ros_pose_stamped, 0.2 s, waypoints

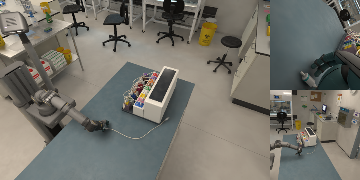R 575 94 866, 20 4 -98, -21 98 0, 41, tips 13 15 104, 21 73 106, 5 63 105. Base. Camera 1097 -364 1977, -34 60 -72, 87 48 -1
pose: {position: {x: 0.5753, y: 0.0940, z: 0.8660}, orientation: {x: -0.104, y: 0.989, z: 0.008, w: 0.102}}
gripper: {position: 0.0407}
thumb: {thumb_x: 0.0129, thumb_y: 0.0149, thumb_z: 0.1045}
index: {index_x: 0.0211, index_y: 0.0730, index_z: 0.1061}
middle: {middle_x: 0.0050, middle_y: 0.0634, middle_z: 0.1052}
base: {forward: 0.0000, left: 0.0000, turn_left: 0.000}

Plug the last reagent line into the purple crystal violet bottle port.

pose: {position: {x: 0.5758, y: 0.0950, z: 0.9064}, orientation: {x: -0.105, y: 0.989, z: 0.006, w: 0.104}}
gripper: {position: 0.0394}
thumb: {thumb_x: 0.0131, thumb_y: 0.0149, thumb_z: 0.1045}
index: {index_x: 0.0210, index_y: 0.0685, index_z: 0.1060}
middle: {middle_x: 0.0049, middle_y: 0.0634, middle_z: 0.1052}
base: {forward: 0.0001, left: -0.0002, turn_left: 0.000}
